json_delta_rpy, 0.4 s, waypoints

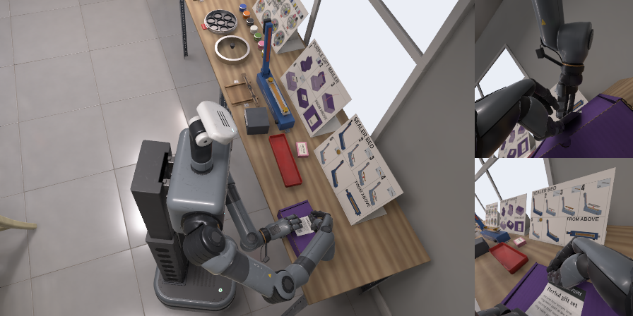R 511 107 898, -48 57 -67, 77 64 0, 0, tips 16 41 123, 24 53 125, 6 53 125, -12 39 114. L 436 40 909, 69 44 -58, -52 -26 -82, 24, tips 17 -25 124, 25 -65 125, 6 -65 125, -14 -65 120. Base. Camera 145 -560 2458, 1 51 -86, 99 9 6

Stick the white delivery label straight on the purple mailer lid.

{"right": {"position": {"x": 8.5, "y": 2.9, "z": 0.2}, "rotation": {"roll": 0.3, "pitch": -0.1, "yaw": 0.1}, "thumb": {"thumb_x": 0.9, "thumb_y": 3.0, "thumb_z": -0.9}, "index": {"index_x": 0.0, "index_y": -2.3, "index_z": -0.8}, "middle": {"middle_x": 0.0, "middle_y": -0.2, "middle_z": 0.0}, "ring": {"ring_x": -1.4, "ring_y": 11.9, "ring_z": 7.0}}, "left": {"position": {"x": -33.6, "y": -20.6, "z": 1.3}, "rotation": {"roll": -0.2, "pitch": 0.2, "yaw": -0.1}, "grip": 0.22, "thumb": {"thumb_x": -1.0, "thumb_y": -3.0, "thumb_z": -1.0}, "index": {"index_x": -0.4, "index_y": -0.2, "index_z": 0.0}, "middle": {"middle_x": 0.0, "middle_y": -0.1, "middle_z": 0.0}, "ring": {"ring_x": -0.2, "ring_y": -0.1, "ring_z": 0.0}}, "base": {"forward": -0.1, "left": 0.0, "turn_left": 0.0}}
